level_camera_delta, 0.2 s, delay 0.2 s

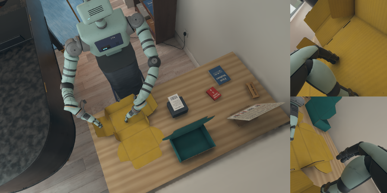R -437 1083 279, 23 94 -26, 81 -33 -48, 62, tips 13 3 105, 17 77 107, 4 79 105. L -238 1237 363, -1 100 -2, 82 2 57, 78, tips 13 4 104, 17 -86 105, 4 -87 105. Base. Camera 1250, -10 92 39, 99 11 0

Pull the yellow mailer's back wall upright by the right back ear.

R510510499494469512473t500513500i500488499m500482500 L500513501500500500499t501499500i500500500m500501501 B500500500
